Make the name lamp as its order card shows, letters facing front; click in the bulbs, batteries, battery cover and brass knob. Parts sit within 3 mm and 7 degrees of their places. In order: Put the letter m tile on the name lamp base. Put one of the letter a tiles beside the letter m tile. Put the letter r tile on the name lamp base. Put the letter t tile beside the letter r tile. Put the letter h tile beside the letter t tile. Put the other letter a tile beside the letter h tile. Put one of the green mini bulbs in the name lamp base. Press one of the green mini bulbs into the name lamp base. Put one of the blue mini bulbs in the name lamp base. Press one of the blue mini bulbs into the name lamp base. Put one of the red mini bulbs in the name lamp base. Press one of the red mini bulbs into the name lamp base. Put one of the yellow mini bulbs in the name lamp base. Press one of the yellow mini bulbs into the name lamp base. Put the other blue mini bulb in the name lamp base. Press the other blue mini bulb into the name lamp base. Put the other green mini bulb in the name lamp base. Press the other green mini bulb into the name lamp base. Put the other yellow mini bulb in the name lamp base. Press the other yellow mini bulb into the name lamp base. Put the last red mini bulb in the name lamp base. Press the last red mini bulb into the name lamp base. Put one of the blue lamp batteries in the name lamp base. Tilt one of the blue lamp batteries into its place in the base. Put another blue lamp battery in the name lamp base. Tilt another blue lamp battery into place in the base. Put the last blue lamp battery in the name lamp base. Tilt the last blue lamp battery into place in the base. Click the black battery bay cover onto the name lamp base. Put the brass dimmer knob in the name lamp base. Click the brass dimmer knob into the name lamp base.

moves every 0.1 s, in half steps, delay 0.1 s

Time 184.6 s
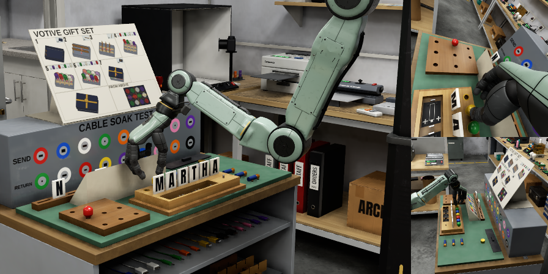C513 R465628692512599501403512480029t519532649i531580650m508581650r487549578e560601671

R500500500
hold
hold
R500504500
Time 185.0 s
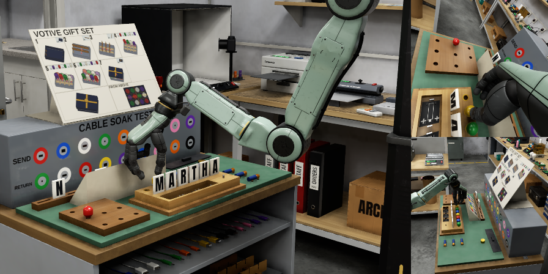C513 R465628692512599503403512480028t519532649i531580650m509580650r487549580e559601670

R502508501
R502516501
R502522501
R502530501
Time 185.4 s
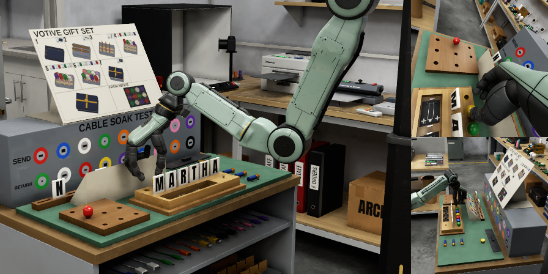C513 R465629692512599503403512480028t519532649i531580650m509580650r487549580e560601670

R502538499t501501500
R500540500
R500538500
R500524500
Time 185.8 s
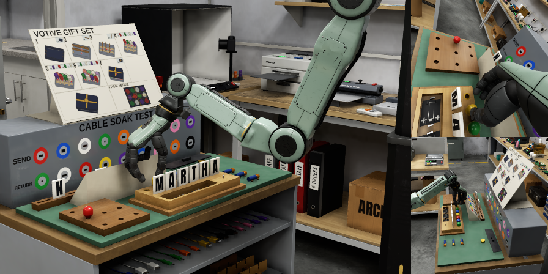C513 R465630692512599503403512480029t519532648i531580650m509580650r487549580e559601670

R500508500
R500494500
R500484500t501501501
R501486498
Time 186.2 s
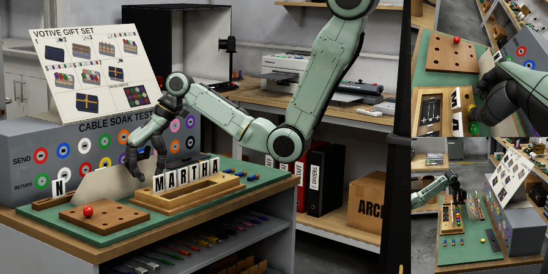C513 R465629692513599503403513480028t519532648i531580650m509580650r487549580e559601670

hold
hold
Rt499499500
R498498501m500501500
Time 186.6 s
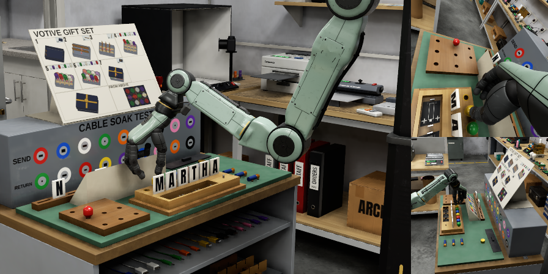C513 R465627691512599503403512480027t520533649i531580650m509580650r487549580e559601670

R497486497t500497500i499502500m500502500
R495474490
R481474471498502499500
R466482452496504499500
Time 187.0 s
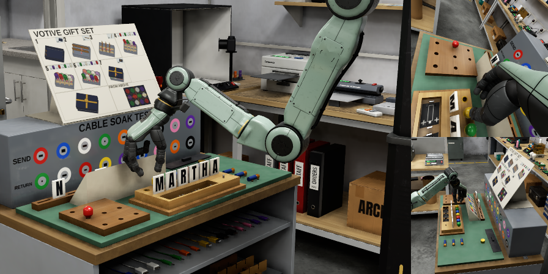C513 R464624691512599503403512480031t520531649i530582650m509581650r487549580e558600671

R453492434494506498500
R444498423494506498500
R441504420494508498500
R443506420494508498500
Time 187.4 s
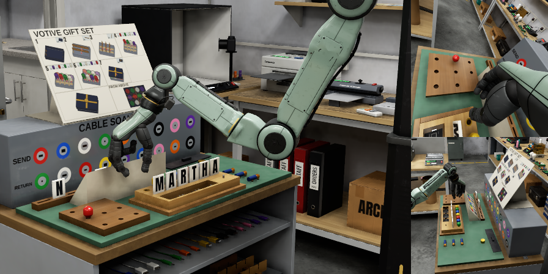C513 R454622677513599499402513483032t520530649i530582650m509582650r487549580e551598668

R443510418494508500500
R443512418494508500500
R443516420494508498500
R444520423494508498500
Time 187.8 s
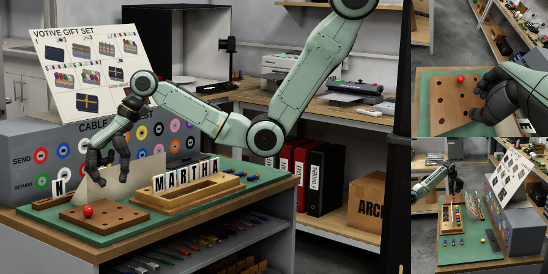C513 R442624658515599493402514488032t520530649i530582650m509582650r487549580e542594662

R453526436494506500500
R464530452
R481532473
R495534490499502502500
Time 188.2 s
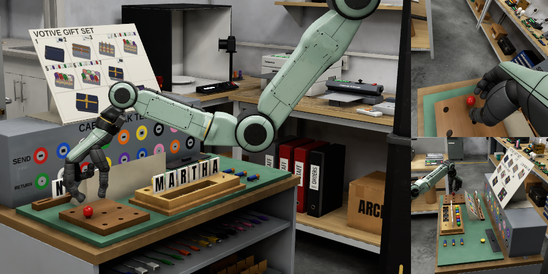C513 R431630644516598489402516492032t520530649i530582650m509582650r487549580e535590657

R500534500
R499528502
R499516502
hold
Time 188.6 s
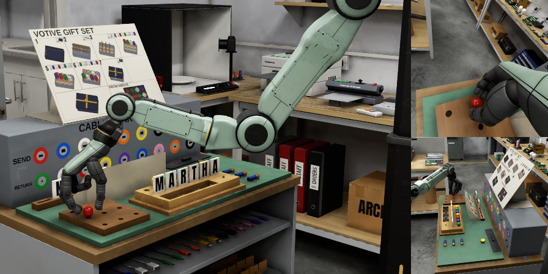C513 R430637642516598489401515493032t520530649i530582650m509582650r487549580e535590656

hold
R502500501
Rt500504500i500497500m500498500
Rt500507500i500493500m500495500
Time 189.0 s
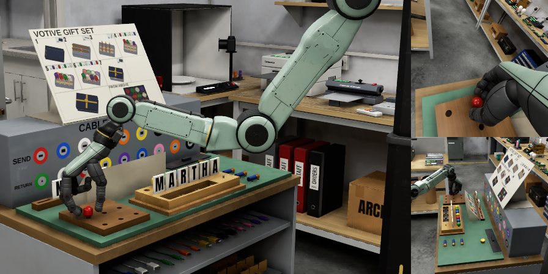C513 R430637642516598489401515493032t520530649i530582650m509582650r487549580e536590656

Rm500495500
Rt500506500i500493500m500495500
Rt500505500i500493500m500495500
Rt499501500i500493500m500499500
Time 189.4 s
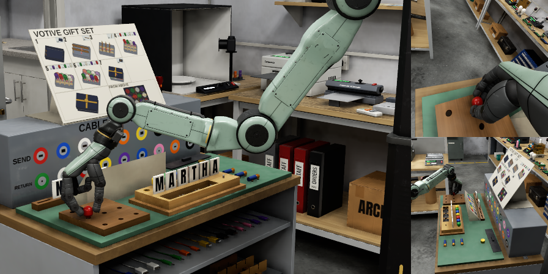C513 R430637642515598489401515493019t520537649i530575651m509577650r487549580e536590656

Rt500505499i500497499m499498499
Rt501510497i499497498m499496498r500500497
R500498500t502512496r500500496
R500480500t501510497i499496498
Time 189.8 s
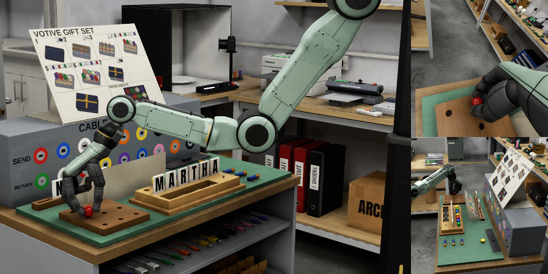C513 R430637642515598489401515493016t519538649i531572651m508575650r487549579e536590656

R499462502t501510497i499493498m500495498r500500497
R504456507i499492498m500494498r500500497
R514460517r500500497
R530466538r500501497
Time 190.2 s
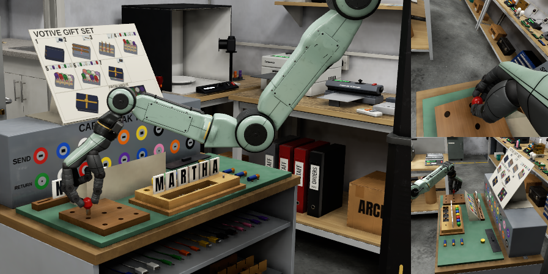C513 R430631643515598489401514493015t520539648i531573650m508575650r487549574e535590656

R546474562499500502500t501512497r500501497
R559480576t501513497i499492498m500494498r500501497
R566486585498498499500t501514496i499492497r500501497
R568492587498498499500
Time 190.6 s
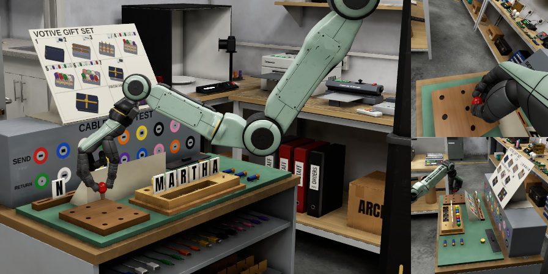C513 R440624655513598489401513493015t520539649i531572651m508574650r487550570e542594661

R566496587498500501500m500493497r500501498
R566498587
R565500584
R554506571500500500500
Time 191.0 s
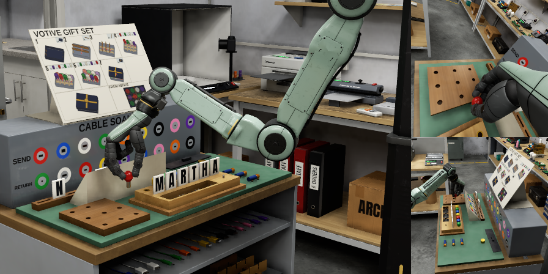C513 R455623674512598487401511493015t519539649i531572650m508574650r487551568e553599668

R539514551
R521522527
R507526511
R499516502
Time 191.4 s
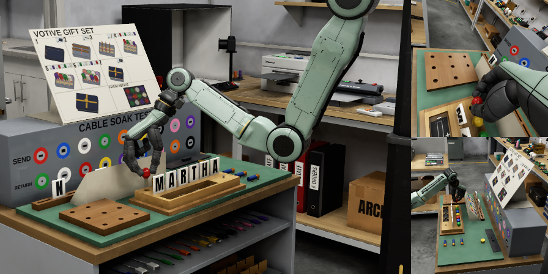C513 R463625685511599487401510493015t519539649i531572650m508574650r487551567e559601670

hold
R500500500
Rt502513496r500501500
hold
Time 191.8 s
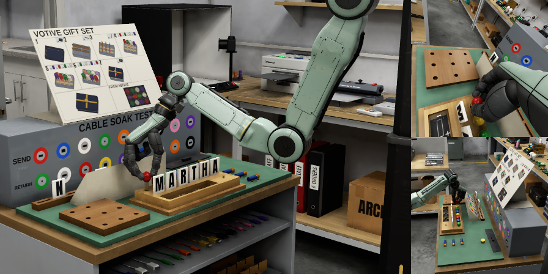C513 R464627686512598487401511492015t519539649i531572650m508574650r487551567e560601670

R501504498503500503500
R503506497505500506500
R505508497503500505500
R502508501
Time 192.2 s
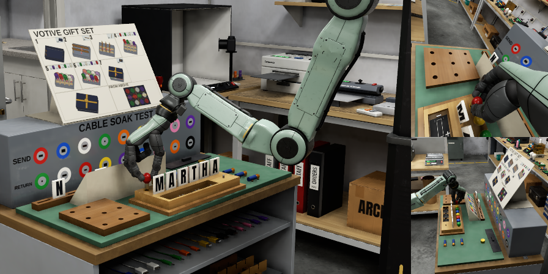C513 R464628686509599489401509493015t520539649i531572650m508574650r487552567e561602669

R500508500
R500506500
R500504500
hold
